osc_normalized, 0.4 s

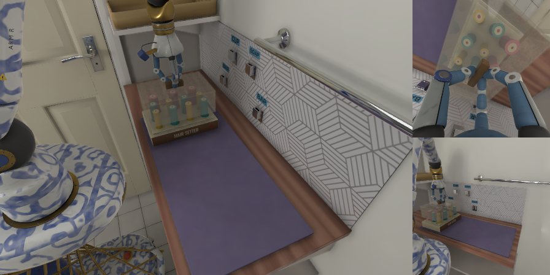R 378 322 175, 3 -2 -100, -30 95 -2, 11, tips 0 -19 145, 8 7 143, -9 6 143. Base. Camera 430 -358 523, 5 75 -66, 99 -10 -3

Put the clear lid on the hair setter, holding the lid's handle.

[0.003, -0.003, -0.087, 0.000, 0.000, 0.000, 0.88, 0.000, 0.000, -0.006, 0.007, 0.005, 0.006, 0.000, 0.000, 0.000, 0.000, 0.000, 0.000]
